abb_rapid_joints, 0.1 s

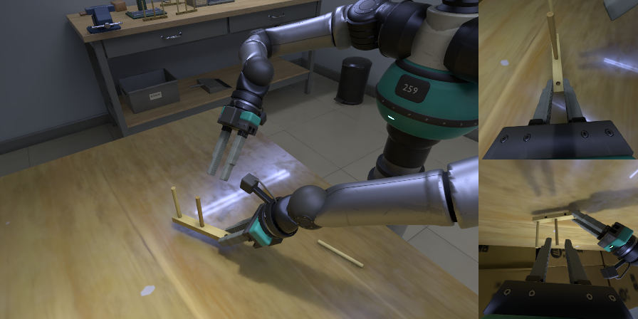R joints 61 58 -66 121 -131 61 -130, 488 -130 149, 64 29 -71, -30 95 12, 27. L joints 88 24 -119 83 -87 16 -2, 520 -51 42, 35 -61 -71, -87 -50 0, 19. Torso joints 170. Camera 695 302 551, -41 -68 -61, -84 54 -3
T_ROB_R: MoveAbsJ [60.6,57.7,-65.8,121.0,-131.4,60.5,-129.5], vmax, fine, tool0;
T_ROB_R: g_MoveTo 26.9;
T_ROB_L: MoveAbsJ [87.6,23.8,-118.7,82.9,-86.6,15.9,-2.3], vmax, fine, tool0;
T_ROB_L: g_MoveTo 19.4;
Set_torso [170.3];

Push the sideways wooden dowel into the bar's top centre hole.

T_ROB_R: MoveAbsJ [56.3,58.1,-62.3,121.9,-122.9,56.6,-118.1], vmax, fine, tool0;
T_ROB_R: g_MoveTo 30.8;
T_ROB_L: MoveAbsJ [89.6,29.9,-116.2,87.2,-82.6,19.3,-8.1], vmax, fine, tool0;
T_ROB_L: g_MoveTo 0.2;
